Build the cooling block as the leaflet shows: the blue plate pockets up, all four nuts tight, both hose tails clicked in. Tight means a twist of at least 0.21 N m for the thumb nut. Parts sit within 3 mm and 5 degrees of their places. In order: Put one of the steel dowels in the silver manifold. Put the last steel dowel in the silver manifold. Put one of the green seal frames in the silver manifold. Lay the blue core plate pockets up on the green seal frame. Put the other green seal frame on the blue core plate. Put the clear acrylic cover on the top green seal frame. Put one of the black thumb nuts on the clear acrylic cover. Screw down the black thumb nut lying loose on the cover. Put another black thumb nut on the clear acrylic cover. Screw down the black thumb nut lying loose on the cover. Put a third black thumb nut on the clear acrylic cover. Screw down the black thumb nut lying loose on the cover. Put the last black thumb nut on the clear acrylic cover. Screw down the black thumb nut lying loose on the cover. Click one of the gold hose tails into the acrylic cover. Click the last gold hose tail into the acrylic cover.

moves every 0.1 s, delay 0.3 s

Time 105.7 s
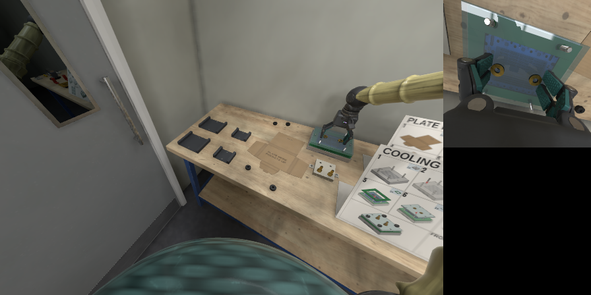C544 R642636401502600502416501554093e635514296

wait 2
R491498498
R492498499
R493499499
hold
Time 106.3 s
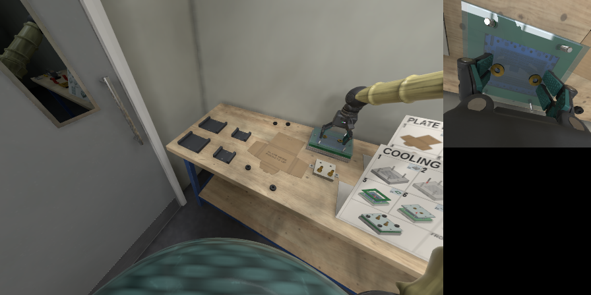C544 R642636401502600501415501553093e634513296

R494499499
R495499500
R496499500
R497499500
R498499501
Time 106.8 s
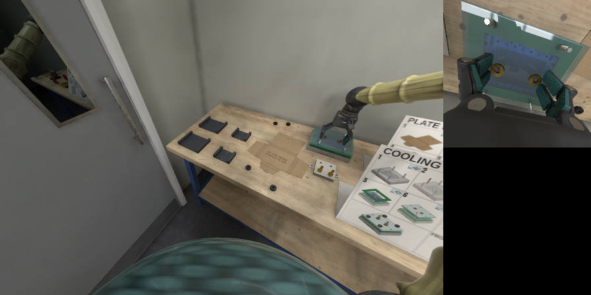C544 R642636401502600501415501553093e635513296

R499500501
hold
hold
hold
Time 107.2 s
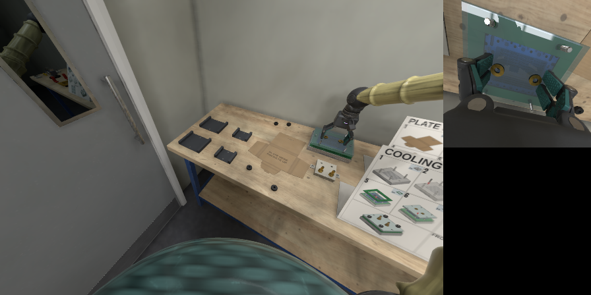C544 R644636401502600501415501553093e638514296

R500501501
hold
hold
hold
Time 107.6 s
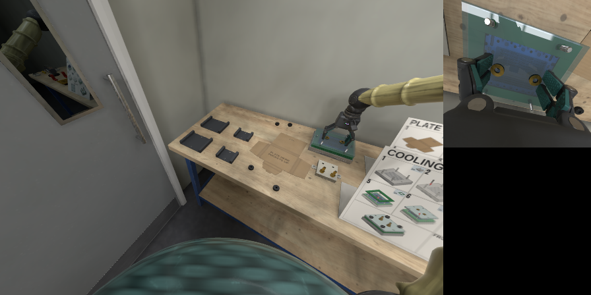C544 R648636401502600501415502553093e643516296

R501501500
hold
R502502499
R503501499
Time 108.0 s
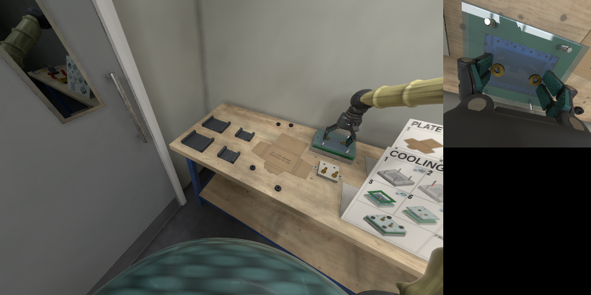C544 R652635401502600501415502553093e648517296

R503501499
hold
R502499498
hold
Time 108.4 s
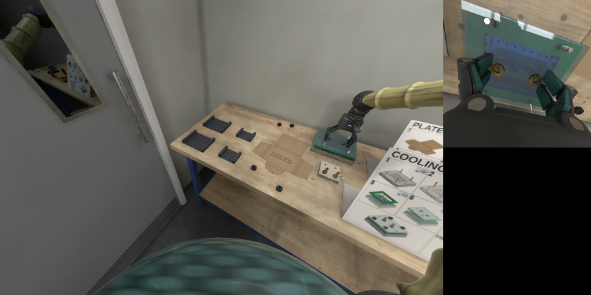C545 R654636401501600501415500553093e651519295

hold
hold
hold
hold
R501500499500500500511
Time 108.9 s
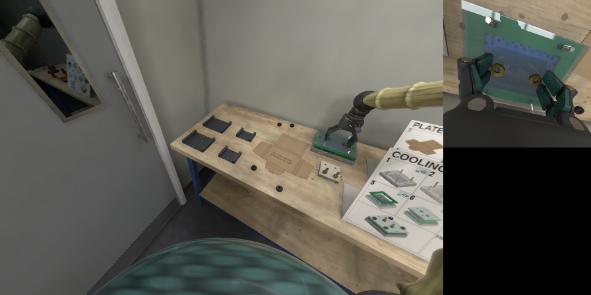C545 R655636401501600501415500553093e651519295

hold
R500500499
hold
hold
hold
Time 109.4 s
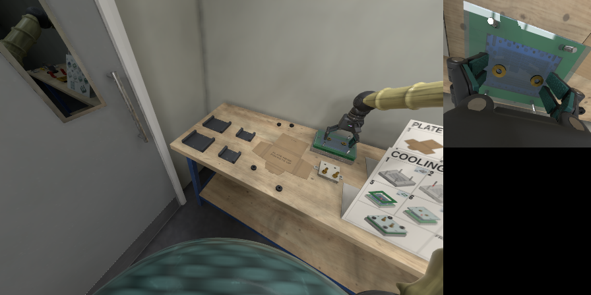C544 R655636401501600501415500553104e651519295

hold
R499500500
hold
R499498500
R499492500
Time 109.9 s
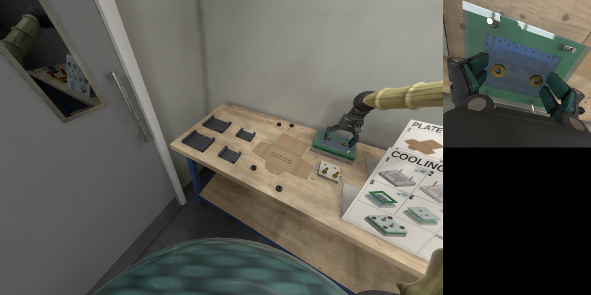C545 R654636401501600501415500553104e651519295

R498485499500499500460
R493473498500497500460
R486466496500494499460e498485488
R470472491499486499466e498485487
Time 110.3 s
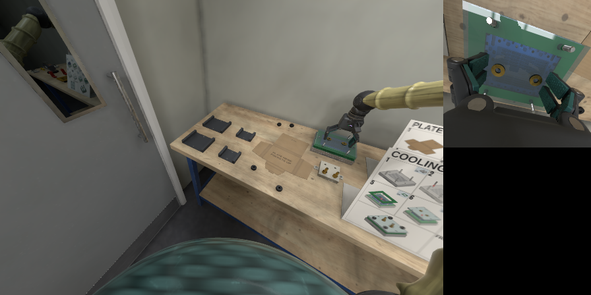C545 R654635401501600501415500553104e651518295

R455486486499479500500e498488489
R447496484499475500500e497490492
R446499484499474500500e497492495
R446500484499475500500e497493497
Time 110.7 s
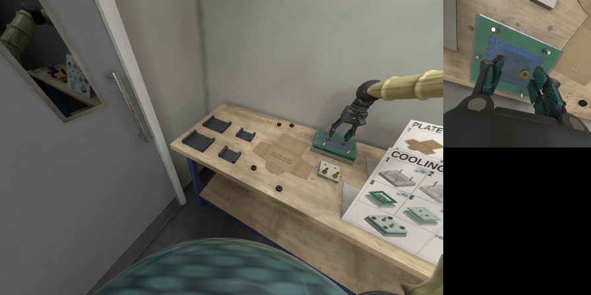C544 R648623399502600501410501544054e650513290

R446500483499475501500e496494499
R446500483499475501500e496495501
R446500484500474501500e495495503
R446500484500474500500e493495506
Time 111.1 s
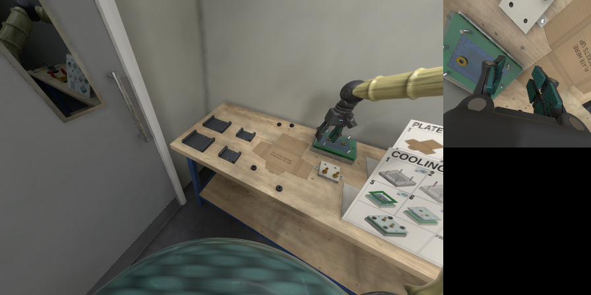C545 R625622392502600501400502507054e649508287

R446500483499475500500e492496508
R447500484499475501500e491496510
R447500484499475501500e489496511
R447500484499475501500e488497513
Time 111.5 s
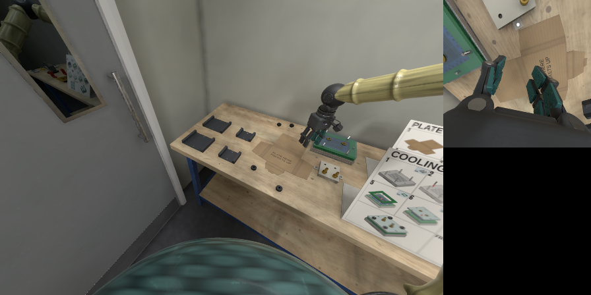C544 R602623385501600501405502469054e646506289

R447500484500475501500e486497515
R446500484500475501500e484496517
R446501483499475500500e482497520
R446500484499475500500e481497521
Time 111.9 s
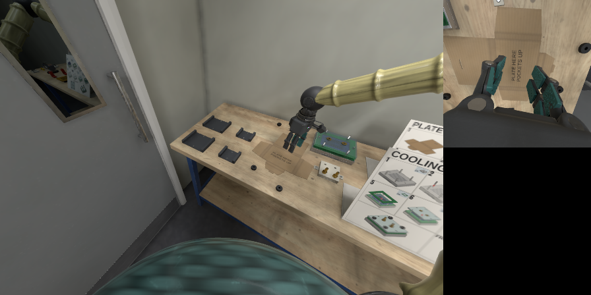C545 R580622377501600500423501436054e640503294

R447501484499475501500e479498521
R449503485499476501500e478499522
R455507487500479501500
R470516491500486501500
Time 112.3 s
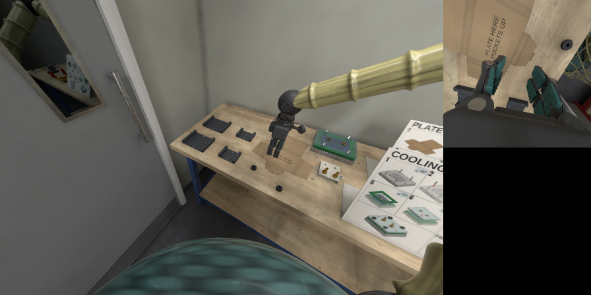C545 R557623370502600500452501412054e632501302

R487523496500494501500
R497521499
R500514500e501509508
R500507500e503506504
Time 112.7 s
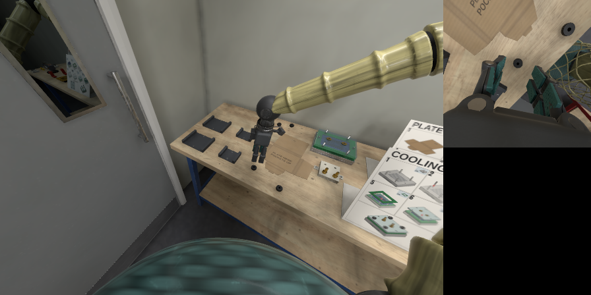C545 R539626365502600500480500402054e622500311

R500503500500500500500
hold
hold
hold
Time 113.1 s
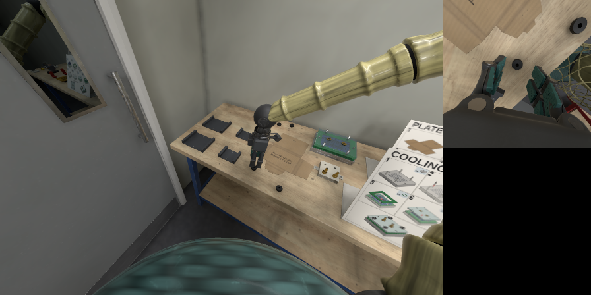C545 R538633364500600500482500402054e621504315

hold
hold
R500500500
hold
